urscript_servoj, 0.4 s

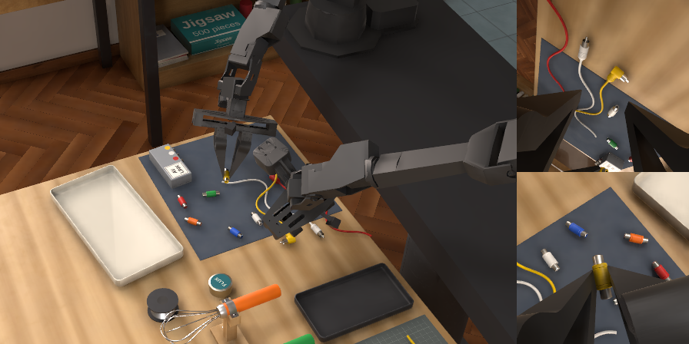R joints 40 28 101 18 21 131, 450 -114 836, 32 41 -85, 93 -33 19, 10. L joints 42 34 86 35 53 -49, 379 51 849, -16 -48 -86, 92 25 -31, 36. Camera 855 951 1876, -30 -68 -67, -93 38 3
servoj([0.6962, 0.4800, 1.7702, 0.3170, 0.3722, 2.2900]) # right
rq_move(215) # right
servoj([0.7416, 0.5930, 1.5012, 0.6165, 0.9177, -0.8479]) # left
rq_move(116) # left

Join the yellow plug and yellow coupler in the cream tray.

servoj([0.6832, 0.4131, 1.8185, 0.3644, 0.3877, 1.9484]) # right
rq_move(254) # right
servoj([0.7879, 0.6106, 1.5012, 0.4622, 0.8550, -0.9564]) # left
